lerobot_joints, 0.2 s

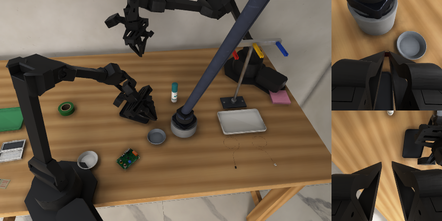R joints 65 36 40 2 106 32, 266 -5 201, -4 -2 -100, -56 83 0, 18. L joints 67 16 116 48 56 63, 87 80 40, -55 -28 -78, -44 90 0, 7. Camera -363 401 726, 50 -42 -76, -64 -77 1
{"right_j1.pos": 65.4, "right_j2.pos": 36.1, "right_j3.pos": 40.4, "right_j4.pos": 1.7, "right_j5.pos": 105.6, "right_j6.pos": 32.0, "right_grip.pos": 28, "left_j1.pos": 67.3, "left_j2.pos": 15.8, "left_j3.pos": 116.1, "left_j4.pos": 48.1, "left_j5.pos": 56.3, "left_j6.pos": 62.9, "left_grip.pos": 11}

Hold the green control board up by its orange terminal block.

{"right_j1.pos": 65.6, "right_j2.pos": 32.9, "right_j3.pos": 45.5, "right_j4.pos": 3.3, "right_j5.pos": 104.9, "right_j6.pos": 14.7, "right_grip.pos": 28, "left_j1.pos": 64.0, "left_j2.pos": 21.9, "left_j3.pos": 106.2, "left_j4.pos": 44.6, "left_j5.pos": 61.9, "left_j6.pos": 63.5, "left_grip.pos": 4}
